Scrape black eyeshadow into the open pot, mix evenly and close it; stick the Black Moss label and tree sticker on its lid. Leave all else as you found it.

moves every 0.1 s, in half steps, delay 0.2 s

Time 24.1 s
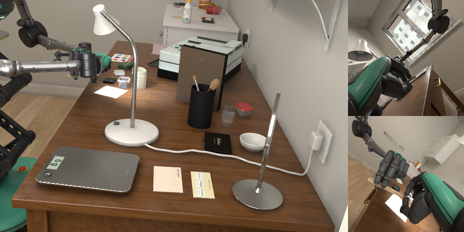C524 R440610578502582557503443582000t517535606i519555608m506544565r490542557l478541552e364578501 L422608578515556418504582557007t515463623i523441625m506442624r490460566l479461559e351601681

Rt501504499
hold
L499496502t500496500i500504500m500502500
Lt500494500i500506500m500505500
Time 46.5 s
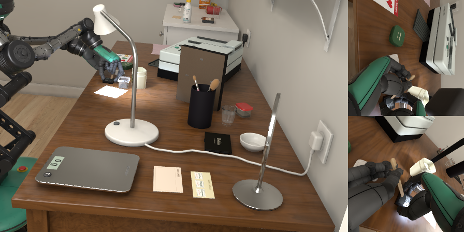C524 R445626624500600495599500490037t514518624i524570625m506570625r490543556l478542551e379591555 L450610641587501450462436433000t515459624i524448625m506448625r489457556l478458551e317602667

L497496477516506493500
L499498490510504494500
L502502504
L506502513
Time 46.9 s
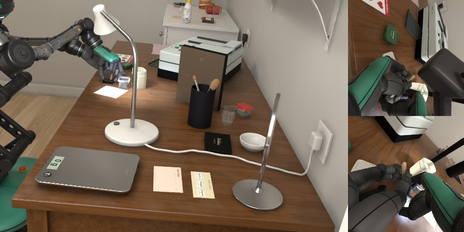C524 R445626624500600495599500490037t515518624i524570625m506570625r490543556l478542551e379591555 L449608637585502447456447428000t516459624i524448625m506447625r489457556l478458551e316602665

L505502512
L501502503
L495500493
L494500487
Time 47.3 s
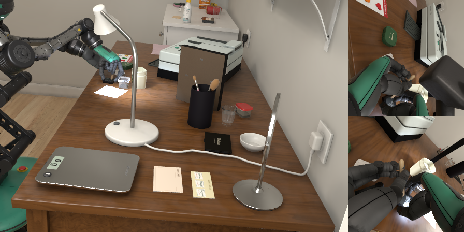C524 R445626624500600495599500490037t515518624i524570625m506570625r490543556l478542551e379591555 L450608638584501446455447428000t515459624i524448625m506447625r489457556l478458551e316602667

L493502489
L498504496
L503504506
L506502513
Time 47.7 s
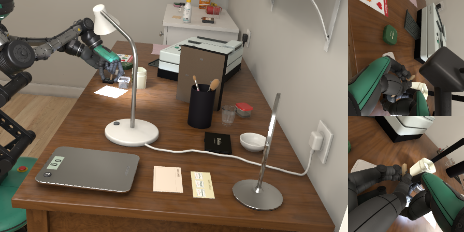C524 R445626624500600495599500490037t515518624i524570625m506570625r490543556l478542551e379591555 L448608637584501446455447428000t516459624i524448625m506447625r489457556l478458551e315601665

L506500513
L502500508
hold
Li495515493
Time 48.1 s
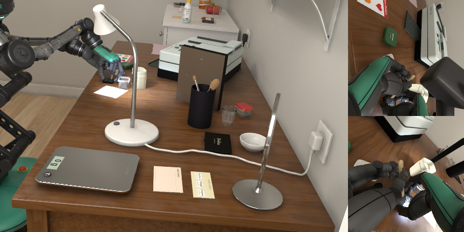C524 R445626624500600495599500490037t515518624i524570625m506570625r490543556l478542551e379591555 L449608639584502446455447428000t515459624i524448625m506447625r489457556l478458551e315602667

hold
hold
hold
hold
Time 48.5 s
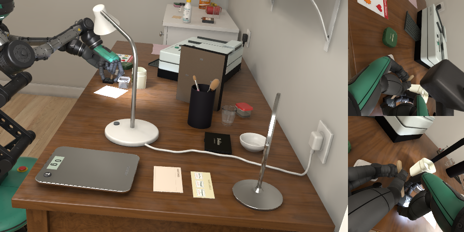C524 R445626624500600495599500490037t515518624i524570625m506570625r490543556l478542551e379591555 L449608639584501446455447428000t513459624i518447625m506447625r489457556l478458551e315602667

hold
hold
hold
hold
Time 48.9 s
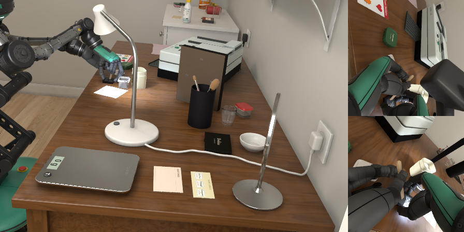C524 R445626624500600495599500490037t515518624i524570625m506570625r490543556l478542551e379591555 L449608639584502446455447428000t513459624i517447625m506447625r489457556l478458551e315602667

hold
hold
hold
hold
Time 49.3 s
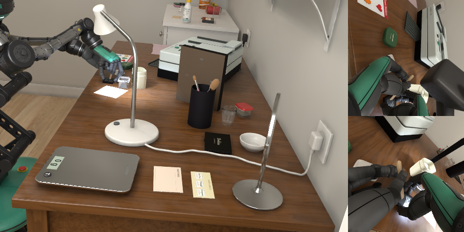C524 R445626624500600495599500490037t515518624i524570625m506570625r490543556l478542551e379591555 L449608639584502446455447428000t513459624i517447625m506447625r489457556l478458551e315602667

hold
Lt500479491m500505497
hold
hold
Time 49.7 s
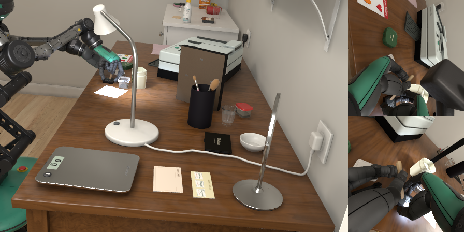C524 R445626624500600495599500490037t515518624i524570625m506570625r490543556l478542551e379591555 L449608639584502446455447428000t513459624i517447625m506447625r489457556l478458551e315602667

hold
hold
hold
hold
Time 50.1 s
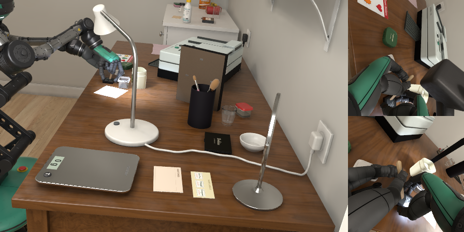C524 R445626624500600495599500490037t515518624i524570625m506570625r490543556l478542551e379591555 L449608639584502446455447428000t513459624i517447625m506447624r489457556l478458551e315602667

hold
hold
Lt499479491i502517493
hold
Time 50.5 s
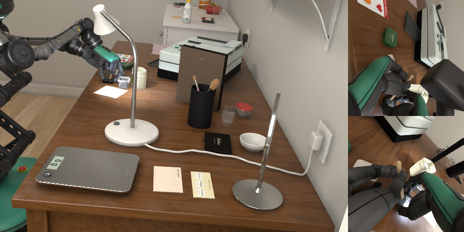C524 R445626624500600495599500490037t515518624i524570625m506570625r490543556l478542551e379591555 L449608639584502446455447428000t513459624i517447625m506447624r489457556l478458551e315602667

Li501516493
Li499513494
hold
Li497512495m500505498
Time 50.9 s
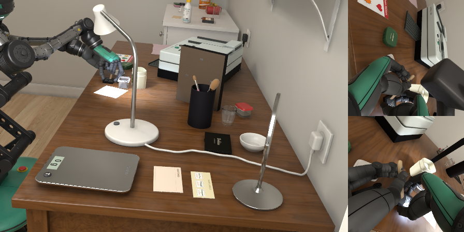C524 R445626624500600495599500490037t515518624i524570625m506570625r490543556l478542551e379591555 L449608639584502446455447428000t514459624i523448626m506447624r489457556l478458551e315602667

Li496510496
hold
Lt499480492i496512495m499507497
hold
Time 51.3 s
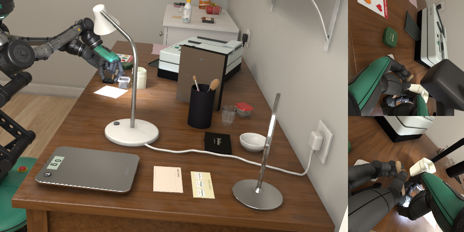C524 R445626624500600495599500490037t515518624i524570625m506570625r490543556l478542551e379591555 L449608639584502446455447428000t513458624i525447626m506446625r489457556l478458551e315602667

Lt500481492i496514494
hold
hold
hold
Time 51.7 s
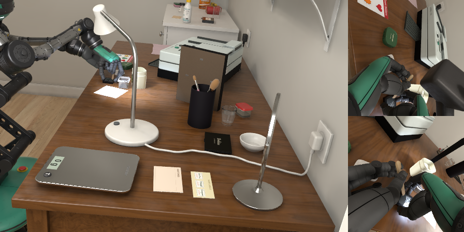C524 R445626624500600495599500490037t515518624i524570625m506570625r490543556l478542551e379591555 L449608639584502446455447428000t513458624i524447626m506446625r489457556l478458551e315602667

hold
hold
Lt501480491
hold
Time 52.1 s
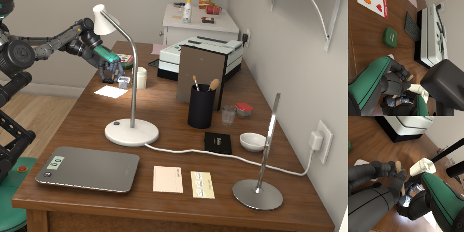C524 R445626624500600495599500490037t515518624i524570625m506570625r490543556l478542551e379591555 L449608639584502446455447428000t513458624i524447626m506446625r489457556l478458551e315602667

hold
hold
hold
Lt502481492i497515493
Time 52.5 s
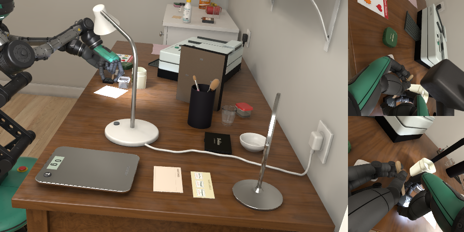C524 R445626624500600495599500490037t515518624i524570625m506570625r490543556l478542551e379591555 L449608639584502446455447428000t513458624i524447626m506446625r489457556l478458551e315602667

hold
hold
Lt502479491i494512495
hold
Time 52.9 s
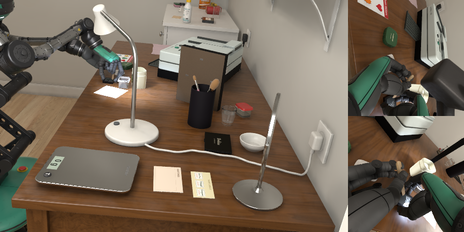C524 R445626624500600495599500490037t515518624i524570625m506570625r490543556l478542551e379591555 L449608639584502446455447428000t514459624i527448625m506447625r489457556l478458551e315602667

hold
Li496514493
hold
hold
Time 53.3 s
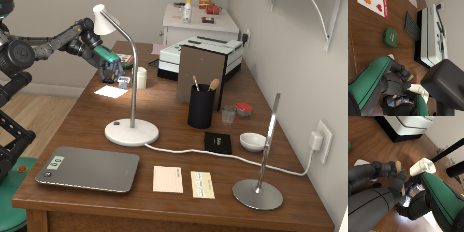C524 R445626624500600495599500490037t515518624i524570625m506570625r490543556l478542551e379591555 L449608639584502446455447428000t514459624i524447626m506447625r489457556l478458551e315602667

hold
hold
hold
hold
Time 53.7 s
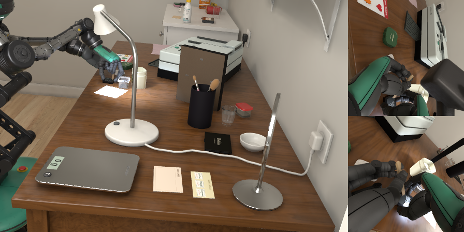C524 R445626624500600495599500490037t515518624i524570625m506570625r490543556l478542551e379591555 L449608639584502446455447428000t514459624i525447625m506447625r489457556l478458551e315602667

Lt503480492i495514494
hold
hold
Lt504480492i497516493
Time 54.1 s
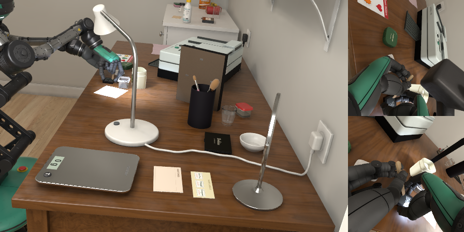C524 R445626624500600495599500490037t515518624i524570625m506570625r490543556l478542551e379591555 L449608639584502446455447428000t514459624i523447625m506447625r489457556l478458551e315602667

hold
hold
hold
hold
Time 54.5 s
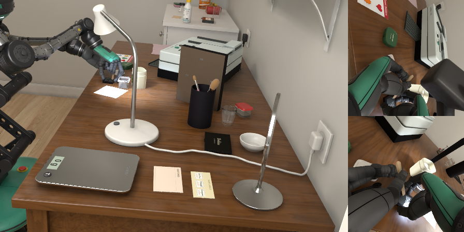C524 R445626624500600495599500490037t515518624i524570625m506570625r490543556l478542551e379591555 L449608639584502446455447428000t514459624i518447625m506447625r489457556l478458551e315602667

Lt503480491i501517492
hold
Li499515493m500507496
Rt501523495i498489498m501492498 Lt500478491i494510495
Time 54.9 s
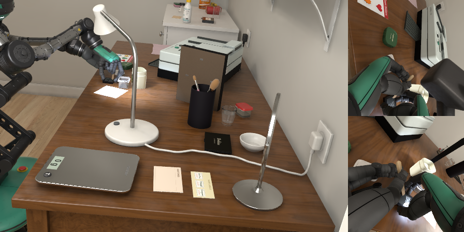C524 R445626624500600495599500490037t515518624i524570625m506570625r490543556l478542551e379591555 L449608639584502446455447428000t515459624i524448625m506447625r489457556l478458551e315602667

hold
Lt501479492i497513494m499506497
hold
hold
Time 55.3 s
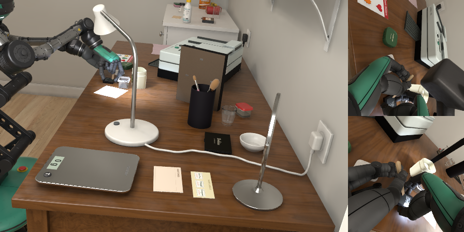C524 R445626625500600495599500490037t514518624i524570625m507570625r490543556l478542551e379591555 L449608639584502446455447428000t515459624i523447625m506447625r489457556l478458551e315602667

hold
Rt503523494m499491497
hold
hold
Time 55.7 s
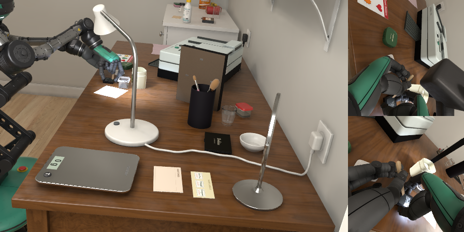C524 R445626625500600495599499490037t514518624i524570626m507570625r490543556l478542551e379591555 L449608639584502446455447428000t515459624i524447625m506447625r489457556l478458551e315602667

hold
hold
hold
hold
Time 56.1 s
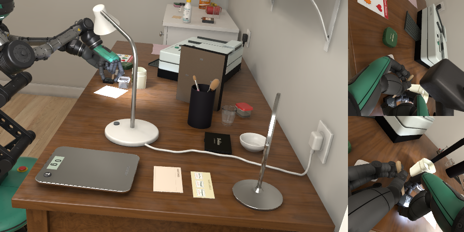C524 R445626625500600495599499490037t514518624i524570626m507570625r490543556l478542551e379591555 L449608639584502446455447428000t515458624i524447625m506447625r489457556l478458551e315602667

hold
Rt504523495
hold
hold
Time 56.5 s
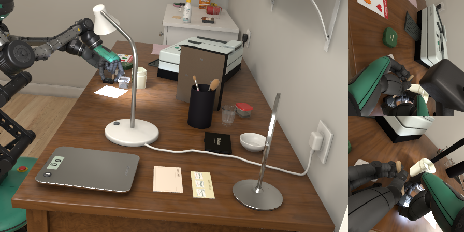C524 R445626625501600495599499490037t514518624i524570626m507570625r490543556l478542551e379591555 L449608639584502446455447428000t515458624i524447625m506447625r489457556l478458551e315602667

hold
hold
hold
hold
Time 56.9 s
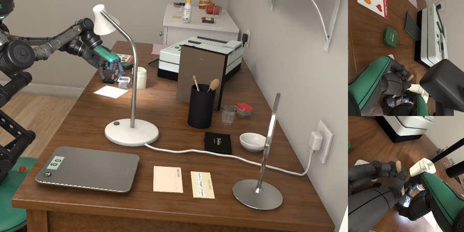C524 R445626625500600495600499490037t514518624i524570626m507570625r490543556l478542551e379591555 L449608639584502446455447428000t515458624i524447625m506447625r489457556l478458551e315602667

Lt502480492i496515494
hold
hold
Rt503515497i499493498m500494498 L503492506t502482492i499516493m500506497e505500515
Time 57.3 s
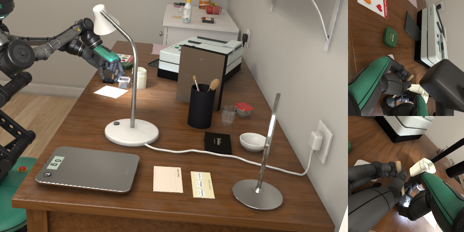C524 R445626625500600495600499490037t514518624i524570626m507570625r490543556l478542551e379591555 L449608639584502446455447428000t514459624i522447626m506447625r489457556l478458551e315602667

Rt501504500i500498500m500499500 L505484515t502484493i500514493m500505497
Rt500499500i500501500m500501500 L511484529t502485494i498512494m500504498
Rt500499500i500502500m500502500 L514490540t502486495i497505498m500507497
R498500499t500499500i500503500m500502500 L511490541501504498500t503486495i498502499m500505498
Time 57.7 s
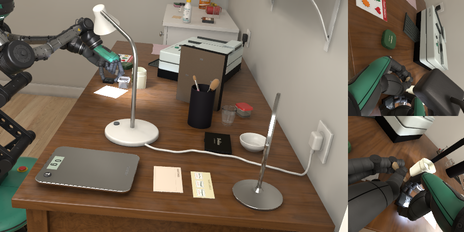C524 R445626624500600495599499490038t515517624i524570625m507570625r490543556l478542551e379591555 L450606641584502446455447428000t514456623i524454623m506446625r489457556l478458551e316601670

R497488498t500498500i500503500m500503500 L505490531501508494500t503487495
R491464499t500494500i500510500m500508500r500499502l500499501e509492496 L496484511503516488500
R484446500502500501500t501504500i500497500m500497500r500497510l501497509e512492495 L485476494504522481500t503489495i499505498
R481450496511496502500t501511500i500491500m500489500r500498510 L480472482504526477500t503489496
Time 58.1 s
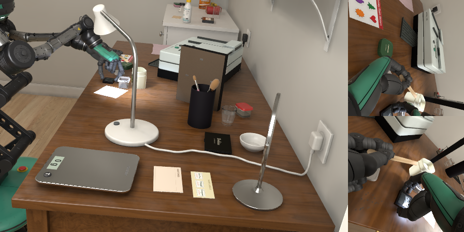C524 R445625624500600495599500490044t514515624i524573625m507574625r490543556l478542551e379591555 L451604649582499443450449430000t514455623i523450624m506445626r489457556l478458551e318600679

R483464490521494500500t501514500i500488500 L480474479504528477500
R486476488528492500500t500512500i500494500m500495500 L479474481505528480500
R489484487531492502500t500501500m500499500 L479474481505526480500
R491486488536490502500t500505499i499495499m499495499r500500499l500501499 L480472479504526477500
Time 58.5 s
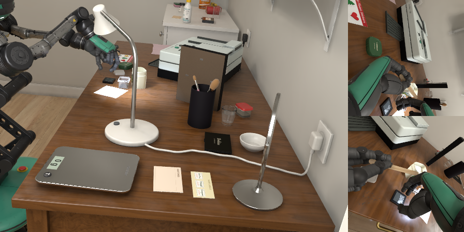C524 R442615624500600503600500492029t515523624i524567626m507566625r490540566l479538559e379591551 L447598645570490429432460438000t514455623i524450624m506445626r489457556l478458551e316596689

R491488488537490500500t501510497i499492498m499492498r500500497l501500497e472510440 L481472480504528477500
R490488485535490499500t501513497i499492498m499492498l501500497e473504438 L480472482505528480500
R490488485534490501500m500496498r500500497l501500497 L481472480505528480500
R492488486536490502500t500505499r500500497l501500497 L481474480504528477500
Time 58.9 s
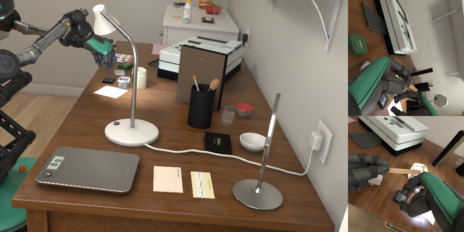C524 R439612622498596529600502500015t516531623i523561625m506561624r490540565l479539558e372595540 L442592640552483416416474453000t514455623i524451624m506445626r489457556l478458551e317591698

R494488487536490502500t499492503i501506502m501507502r500500502l500500502 L481472480504526477500
R494488487534492501500r500500504l500500502 L482470478503526479500
R494488487532492500500m500505502 L484474479504526481500t501490496e526492519
R495486485531492502500l500500502 L491484488503516488500e516496509
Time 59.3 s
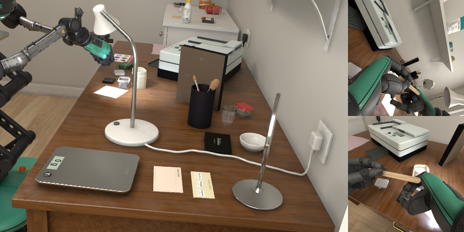C524 R437608620494583555600502509010t516535623i523560625m506560624r490540563l479539557e365596530 L436585635528480406404493473000t514455623i524450624m506445626r489457556l478458551e321587706

R496484486530492501500 L496494495
R498482487528492500500
R498486487528492500500
R500484488530492501500
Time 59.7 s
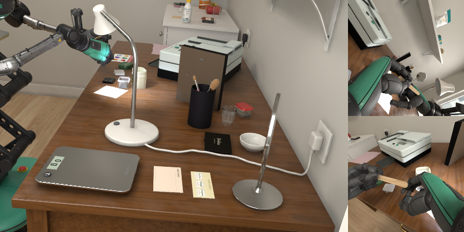C524 R436605618490568572599499515018t515531624i524563626m506563625r490540566l479539559e358596523 L433583632517479404402500482000t514455623i524451624m506445626r489457556l478458551e325586708

R500484488529492503500
R500482488528492500500
R502484489526494499500
R502490492516496500500
